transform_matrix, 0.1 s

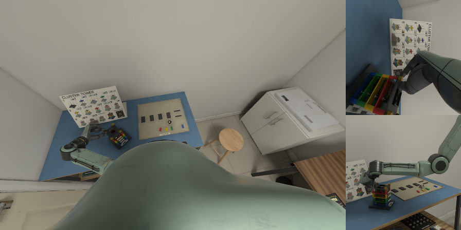R 543 417 156, 38 -61 -69, 85 53 0, 5, tips 20 38 148, 21 73 150, 7 52 90, -13 48 80. Base. Camera 98 -13 941, 52 -11 -85, -20 -98 0
matrix: -0.363 0.849 0.383 0.543 0.587 0.528 -0.613 0.417 -0.723 0.002 -0.690 0.156; gripper: 0.005; thumb: 0.020 0.038 0.148; index: 0.021 0.073 0.150; middle: 0.007 0.052 0.090; ring: -0.013 0.048 0.080
base: 0.000 0.000 0.000

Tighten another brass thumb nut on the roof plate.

matrix: -0.363 0.849 0.383 0.543 0.587 0.528 -0.614 0.417 -0.723 0.002 -0.690 0.156; gripper: 0.000; thumb: 0.021 0.060 0.140; index: 0.025 0.050 0.141; middle: 0.008 0.052 0.086; ring: -0.013 0.048 0.076
